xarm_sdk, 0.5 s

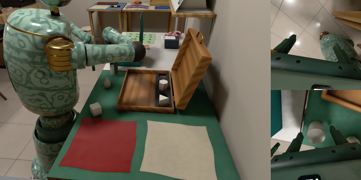R 395 56 823, 1 -1 -100, 1 -100 1, 79. L 310 363 714, 0 -1 -100, 0 -100 1, 110. Base. Camera 110 -955 1360, 32 76 -56, 92 -40 -1
right.set_servo_cartesian([395.2, 55.7, 823.0, 179.6, -0.4, 0.3])
right.set_gripper_position(607)
left.set_servo_cartesian([309.8, 363.2, 714.3, 179.7, 0.2, 0.0])
left.set_gripper_position(850)
base.move(0.0, 0.0, 0.0)

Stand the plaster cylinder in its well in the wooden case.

right.set_servo_cartesian([395.3, 56.3, 829.9, 179.6, -0.4, 0.3])
right.set_gripper_position(321)
left.set_servo_cartesian([309.8, 363.1, 714.1, 179.7, 0.2, 0.0])
base.move(0.0, -0.2, 0.0)
